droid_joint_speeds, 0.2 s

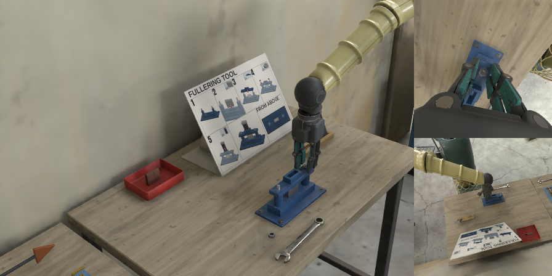R joints 138 17 51 107 -48 -62 -18, 649 36 111, 1 0 -100, -99 13 -1, 27. Torso joints 456. Base. Camera 223 1330 988, 44 -74 -50, -87 -48 -5

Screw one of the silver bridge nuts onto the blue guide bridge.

[-0.32, 0.22, 0.40, -0.01, -0.37, -0.32, -1.80, 0.76, -0.002, 0.000, 0.000, 0.00]
